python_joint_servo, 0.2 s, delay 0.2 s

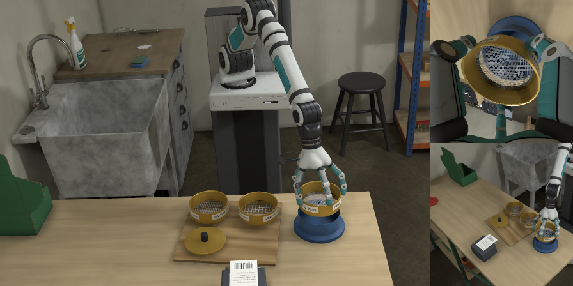R joints -26 40 86 -2 35 -101, 679 299 946, 29 12 -95, -62 78 -9, 126, tips 0 -71 148, 66 -21 148, 40 57 148, -43 58 148, -78 -25 147. Torso joints 686. Camera 2087 262 1972, -85 -16 -51, -13 99 -10
arm.servo_j([-0.457, 0.703, 1.508, -0.040, 0.608, -1.770])
arm.gripper.move(0.126)
arm.move_thumb(0.000, -0.071, 0.148)
arm.move_index(0.066, -0.021, 0.148)
arm.move_middle(0.040, 0.057, 0.148)
arm.move_ring(-0.043, 0.058, 0.148)
arm.move_little(-0.078, -0.025, 0.147)
torso.move(0.686)

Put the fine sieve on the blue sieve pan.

arm.servo_j([-0.454, 0.725, 1.514, -0.030, 0.587, -1.780])
arm.gripper.move(0.111)
arm.move_thumb(0.000, -0.063, 0.148)
arm.move_index(0.058, -0.019, 0.148)
arm.move_middle(0.036, 0.049, 0.148)
arm.move_ring(-0.035, 0.049, 0.148)
arm.move_little(-0.078, -0.025, 0.146)
